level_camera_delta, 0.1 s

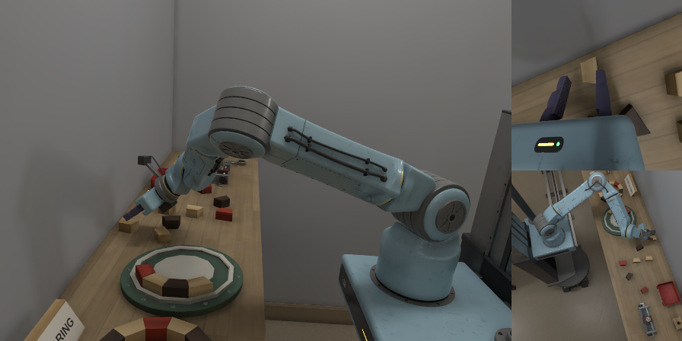R -262 409 934, -75 64 16, 20 0 98, 40. Camera 1315, 2 29 96, 100 -8 0

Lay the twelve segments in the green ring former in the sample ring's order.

R491513502500501500500
